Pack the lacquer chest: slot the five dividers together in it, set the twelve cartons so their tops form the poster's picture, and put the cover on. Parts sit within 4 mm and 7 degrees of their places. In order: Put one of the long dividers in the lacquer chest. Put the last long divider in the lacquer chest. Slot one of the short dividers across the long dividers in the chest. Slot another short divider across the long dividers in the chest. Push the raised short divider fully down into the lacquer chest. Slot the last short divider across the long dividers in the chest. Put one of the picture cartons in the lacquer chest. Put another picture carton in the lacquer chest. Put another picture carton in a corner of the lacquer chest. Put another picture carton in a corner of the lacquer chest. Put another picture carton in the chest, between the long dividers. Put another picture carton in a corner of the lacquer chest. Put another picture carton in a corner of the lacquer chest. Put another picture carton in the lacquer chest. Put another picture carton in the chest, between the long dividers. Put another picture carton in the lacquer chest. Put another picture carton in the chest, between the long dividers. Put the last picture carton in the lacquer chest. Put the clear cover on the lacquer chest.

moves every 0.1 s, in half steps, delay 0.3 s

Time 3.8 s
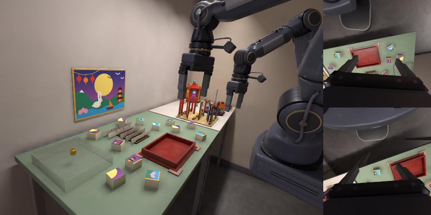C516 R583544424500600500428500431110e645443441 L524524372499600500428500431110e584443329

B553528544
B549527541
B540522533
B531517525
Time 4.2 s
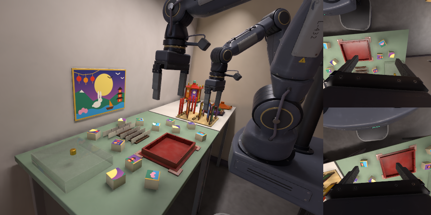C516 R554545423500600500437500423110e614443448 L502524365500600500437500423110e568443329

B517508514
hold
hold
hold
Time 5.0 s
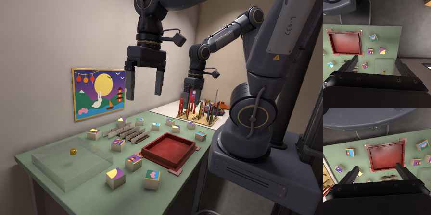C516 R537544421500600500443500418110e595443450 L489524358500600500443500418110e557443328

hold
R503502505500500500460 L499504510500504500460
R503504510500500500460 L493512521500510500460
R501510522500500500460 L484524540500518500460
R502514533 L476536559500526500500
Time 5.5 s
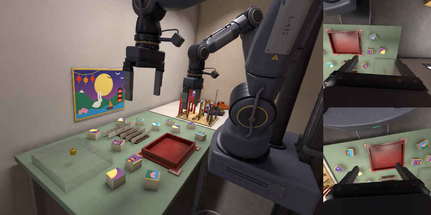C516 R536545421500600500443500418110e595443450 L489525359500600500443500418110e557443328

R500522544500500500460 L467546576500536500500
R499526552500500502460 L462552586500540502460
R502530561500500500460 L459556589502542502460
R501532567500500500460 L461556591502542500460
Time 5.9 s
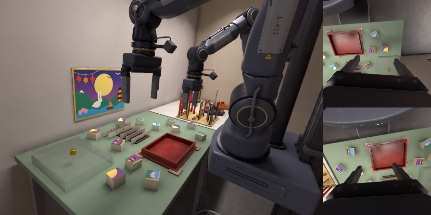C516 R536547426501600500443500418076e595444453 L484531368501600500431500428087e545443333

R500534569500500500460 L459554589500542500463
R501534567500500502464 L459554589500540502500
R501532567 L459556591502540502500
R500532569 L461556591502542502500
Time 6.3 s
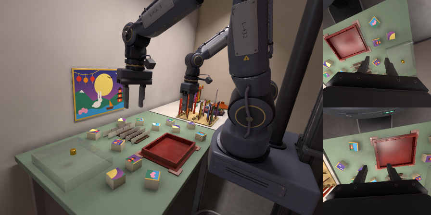C516 R536554439501600500443500418043e593446458 L476543387501600500412501452030e526448345

R500534569 L459556589502542500500
R500534569 L459556589500542500500
R498534568 L459558591500542502500
R498534568 L459556591502544502500
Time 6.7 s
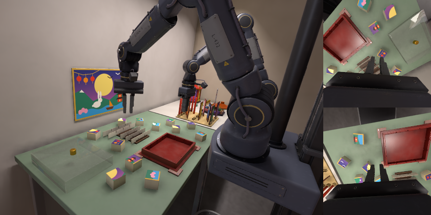C516 R536561453500600499443500418014e591448463 L467555406500600500402500480014e511457358

R501532563 L459554589502542502500
R500528557 L458554587502542502500
R502522547 L459556591500542500500
R501518536 L458554587500540500500
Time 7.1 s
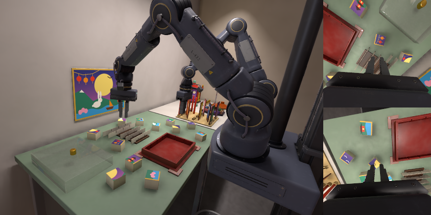C516 R535569467500600499443500418014e588452470 L458567425500600500401500511014e500472373

R500512526 L463550580502536502500
R500506514 L468542568502532502500
R501500506 L477528547502524502500
L486516528500514500500
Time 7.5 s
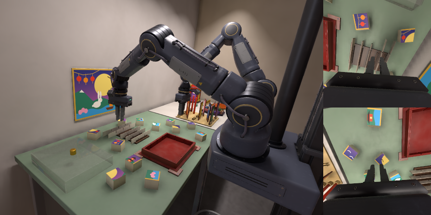C516 R535573477500600499443499418014e586455474 L449579444501600499408501539014e494492389

R502498498 L492504511
hold
L502498498502500502500
L502498498
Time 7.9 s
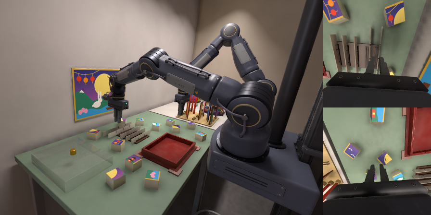C516 R535574478500600500443500418014e586455474 L445585453501600499415501553014e494503396

hold
hold
hold
hold
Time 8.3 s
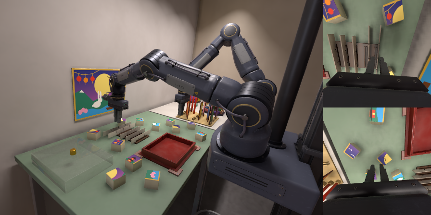C516 R535574478500600500443500418014e586455474 L445585453500600500415500553014e494502396

R502498498 L505496497
hold
hold
hold
L498516498
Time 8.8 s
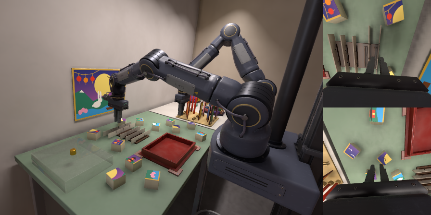C516 R535574478500600500443500418014e586455474 L445584453500600500415500553014e494501396

L496532497
L496542497
L498538500
L500532498
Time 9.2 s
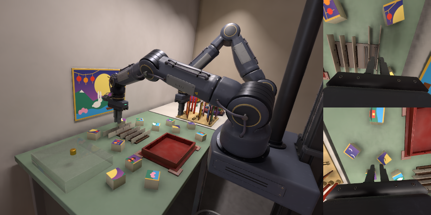C516 R535574478500600500443500418014e586455474 L445588453500600500415500553014e493504396

L500522498
L502510498
hold
hold
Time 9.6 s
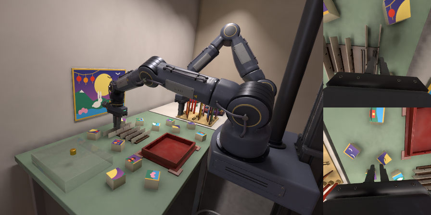C516 R535574478500600500443500418014e586455474 L444595453500600500415500553014e493509397

L502498498500500500486
hold
hold
hold
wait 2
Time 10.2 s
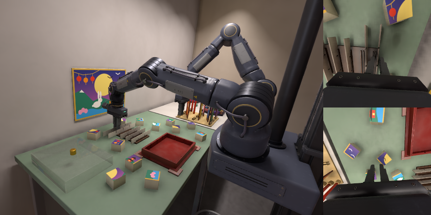C516 R535574478500600500443500418014e586455474 L444595453500600500415500553014e493509397

L502496498
L502488498
L502476498
L506456497
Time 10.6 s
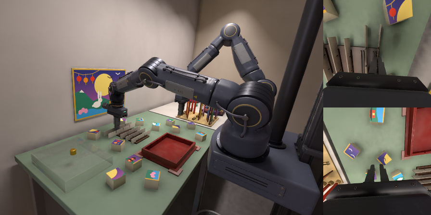C516 R535574478500600500443500418014e586455474 L444595453500600500415500553002e493509397

L515442492
L537436481
L557444468
L577462456
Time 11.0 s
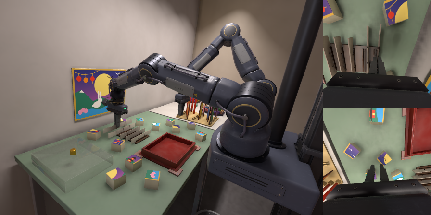C516 R535574478500600500443500418014e586455474 L445588452500600500415500553002e493502395

L592480450
L599492445e519430450
L599496445
L599498445
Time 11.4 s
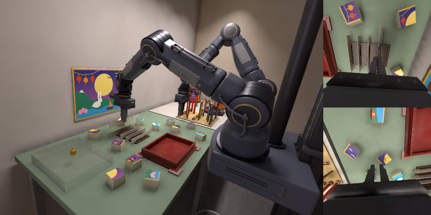C516 R535574478500600500443500418014e586455474 L460580444499600500415499553002e497483385

L601500445
L601500445
L596500447
L597498445
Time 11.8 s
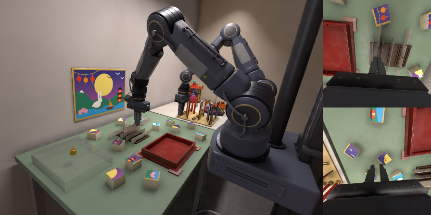C516 R535574478500600500443500418014e586455474 L477579434499600500415499553002e501473378

L599500443
L599504445
L598510447
L590512452
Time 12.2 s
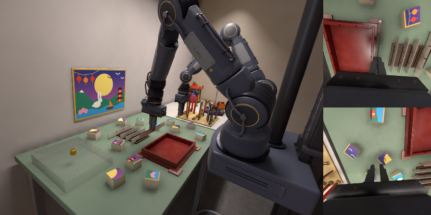C516 R535574478500600500443500418014e586455474 L500579421499600500415499553002e510460372

L581512455
L555508469
L535506479
L518502490
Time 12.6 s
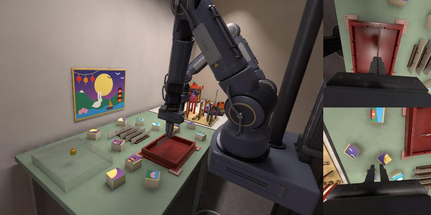C516 R535574478500600500443500418014e586455474 L518582411500600500415499553002e517455372

hold
hold
hold
hold
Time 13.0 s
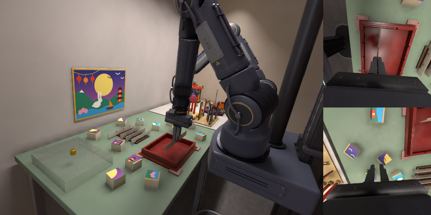C516 R535574478500600500443500418014e586455474 L523583408500600500415500553002e519454374

hold
L500500500
hold
L500500500
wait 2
L502512500502498500504
L504522501502498498500
L504524499502498498500
L500518498
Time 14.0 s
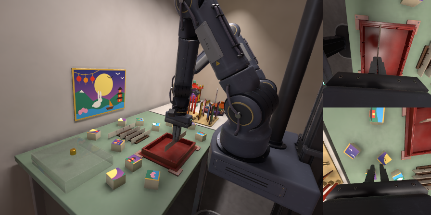C516 R535574478500600500443500418014e586455474 L523583409500600500415500553002e519454375

L502512498
L500508498
L500506498
L499504496
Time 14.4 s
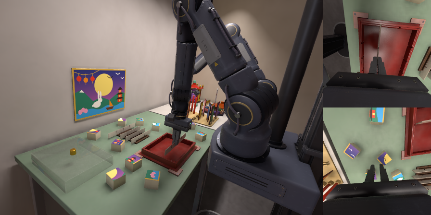C516 R535574478500600500443500418014e586455474 L523588408501600502414500552002e517457379

L501506496498500502500
L502508498
L504516501498500502500
L502524500
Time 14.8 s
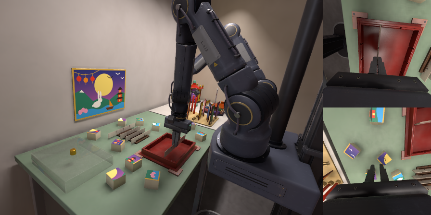C516 R535574478500600500443500418014e586455474 L523589408501600501414500552002e517457381

L502528500
L502526498
L502522498
L500514498500500500504
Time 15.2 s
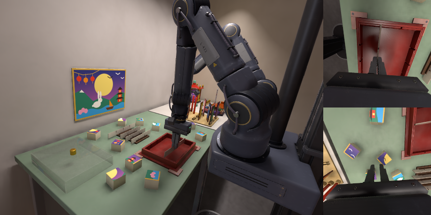C516 R535574478500600500443500418014e586455474 L523592408499600500415500552003e518459386

hold
hold
hold
hold
hold
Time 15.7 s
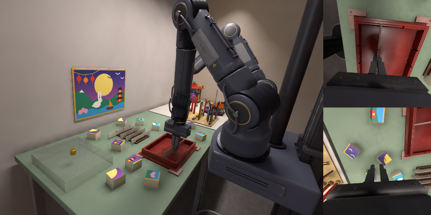C516 R535574478500600500443500418014e586456474 L523594408499600500415499552002e518460388

hold
L500514498
L500516498
L500518498
L500516498
L500516498
L502508498
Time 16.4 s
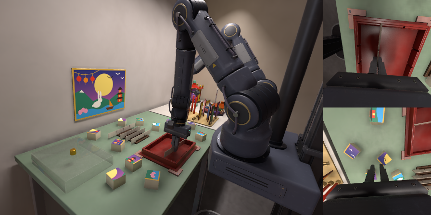C516 R535574478500600500443500418014e586456474 L523595408499600500415499552003e518461389

L502502498
L502496498
L502494498
hold
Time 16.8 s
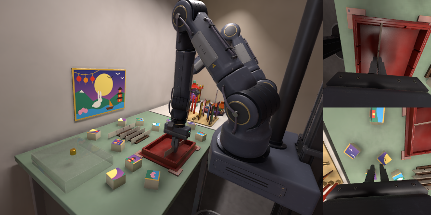C516 R535574478500600500443500418014e586456474 L523596408499600500415499552002e519461391

hold
hold
L500500500500500500512
hold
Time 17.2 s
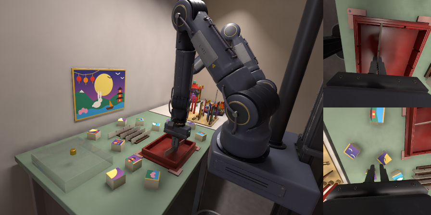C516 R535574478500600500443500418014e586455474 L523596408499600500415499552002e519461390

hold
hold
hold
hold
hold
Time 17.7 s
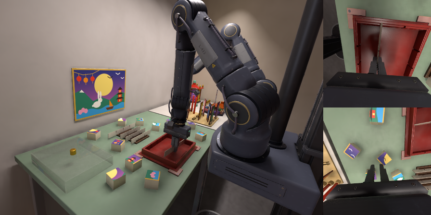C516 R535574478500600500443500418014e586455474 L523596408499600500415500552002e518461390

hold
L502494498
L502484498
L498468500
L491448505
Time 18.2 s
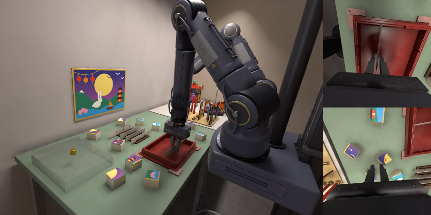C516 R535574478500600500443500418014e586455474 L523596408499600500415500552014e518461390

L476440515
L454448528
L432466539
L414484549
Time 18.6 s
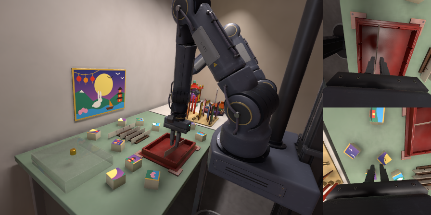C516 R535574478500600500443500418014e586455474 L520586410499600500415499552014e517456377

L404494553500498500500
L403498555
L403500555
L404500553
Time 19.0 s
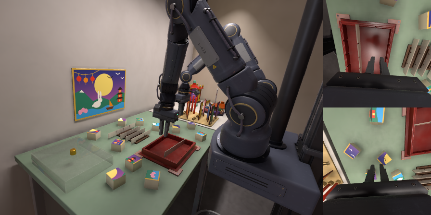C516 R535574478500600500443500418014e586455474 L503581420500600500414500552014e511460373

L403500555
L403500555
L403502555
L403506555502498500500
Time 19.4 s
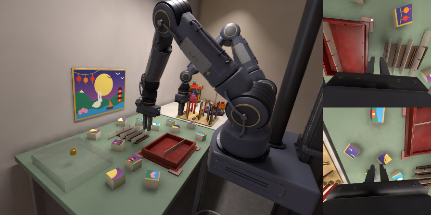C516 R535574478500600500443500418014e586455474 L483581431500600499414500551014e503470377

L408510554
L414512549
L430512539
L454508526
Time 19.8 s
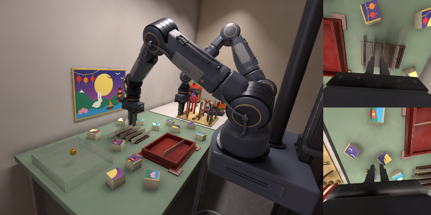C516 R535574478500600500443500418014e586455474 L463583443501600500414501551014e496484385

L476502515
L491498505
hold
hold
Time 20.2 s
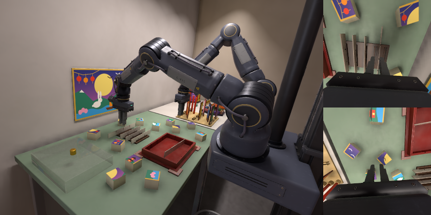C516 R535574478500600500443500418014e586455474 L452585449500600500414500551014e494494391

hold
L500514500
L500530500
L500542500
L500538500
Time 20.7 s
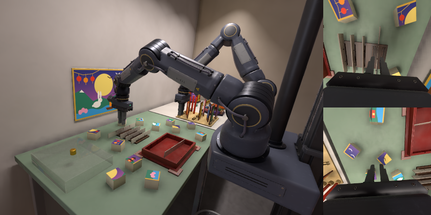C516 R535574478500600500443500418014e586455474 L452586449500600500414500551014e494495391

L502530498
L502520498500498502500
L502510498
hold
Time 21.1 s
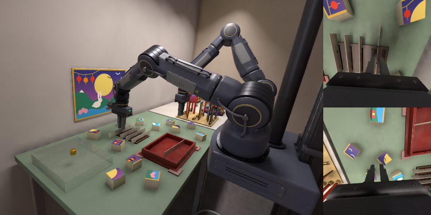C516 R535574478500600500443500418014e586455474 L451594450500600500414500551014e493500393

hold
L502498498500500500486
hold
hold
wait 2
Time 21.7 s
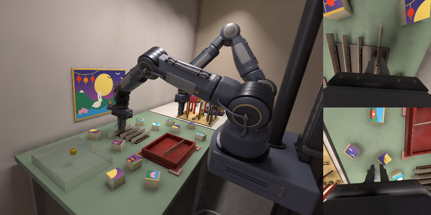C516 R535574478500600500443500418014e586455474 L451595450499600500413500550014e493500393

hold
L500494500
L500484500
L505466497
L513446494
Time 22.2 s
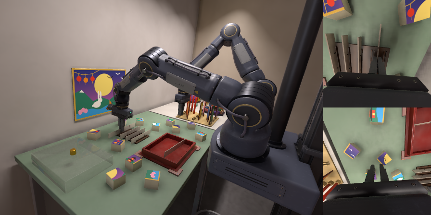C516 R535574478500600500443500418014e586455474 L451595450500600500413500550002e493500393

L528434486
L550438473e511432461
L570454459500502500500
L588472450
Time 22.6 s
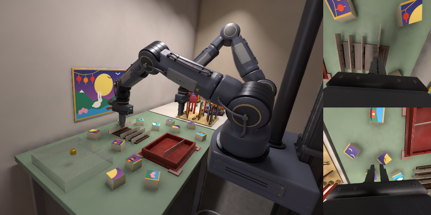C516 R535574478500600500443500418014e586455474 L454586448499600500413499550002e494492390

L596488447
L601496443
L599498445498502498500
L599500445
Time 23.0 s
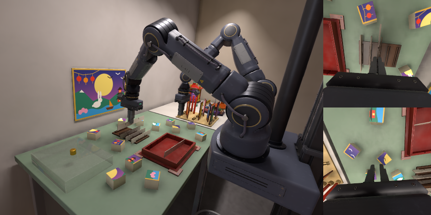C516 R535574478500600500443500418014e586455474 L470579439499600500414499550002e499476380

L599504443
L601506443
L598510447
L588512450500502500500
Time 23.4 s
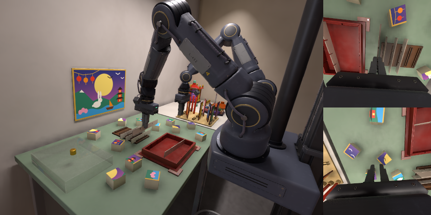C516 R535574478500600500443500418014e586456474 L490580427499600500414499551002e506465374

L572512460
L548508472
L526504486
hold
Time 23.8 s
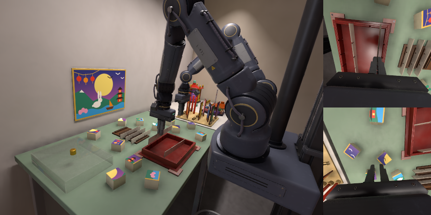C516 R535574478500600500443500418014e586456474 L508582417499600500415499552002e512459373

hold
hold
L504512499502500498504
L504524501505500497500
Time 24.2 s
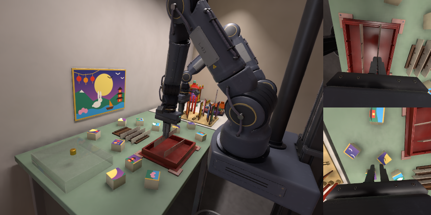C516 R535574478500600500443500418014e586456474 L511583415499600500415500552002e513458373

L502526500
L500518500
L502512498
L502508498
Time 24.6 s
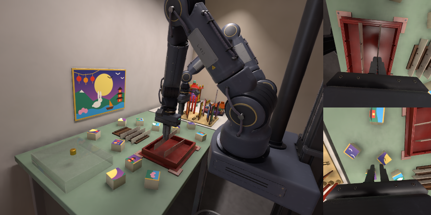C516 R535574478500600500443500418014e586456474 L512587415501600502415500552002e511460375

L501506496
L499504496
L501504496498500502500
L502508498495500503500
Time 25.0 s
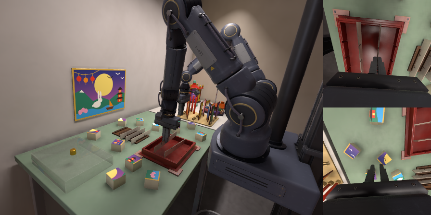C516 R535574478500600500443500418014e586456474 L512589415501600502415500552002e511461377

L502516500
L502522500
L502524500
L502522500
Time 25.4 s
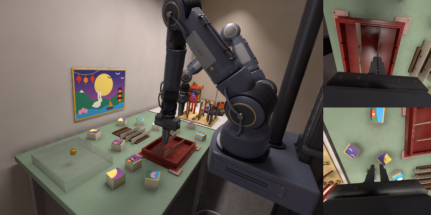C516 R535574478500600500443500418014e586456474 L512591415500600500415500552002e511462380

L502514500
hold
hold
L502502498500500500512
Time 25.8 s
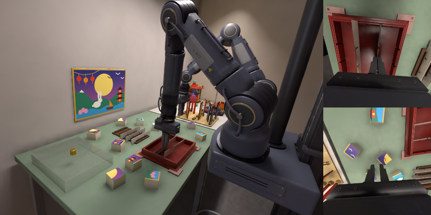C516 R535574478500600500443500418014e586455474 L512595415500600500415500552002e510465384

hold
hold
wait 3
L500492500
L500482500
